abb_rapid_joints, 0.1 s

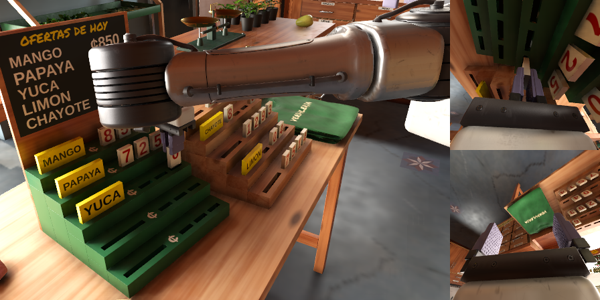R joints 122 63 -96 129 -65 98 -113, 359 -269 428, 0 0 -100, 0 100 0, 94. L joints 84 63 -101 105 83 -75 -33, 486 365 153, 0 0 -100, 97 24 0, 9. Torso joints 463. Camera -179 747 573, 68 -54 -49, -62 -78 1
T_ROB_R: MoveAbsJ [121.9,63.0,-96.1,129.3,-64.6,98.1,-112.7], vmax, fine, tool0;
T_ROB_R: g_MoveTo 94.0;
T_ROB_L: MoveAbsJ [83.7,63.2,-100.6,104.6,83.0,-75.0,-33.4], vmax, fine, tool0;
T_ROB_L: g_MoveTo 8.9;
Set_torso [462.9];

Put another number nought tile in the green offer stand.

T_ROB_L: MoveAbsJ [83.5,63.4,-100.6,105.0,82.6,-74.6,-32.8], vmax, fine, tool0;
T_ROB_L: g_MoveTo 0.0;
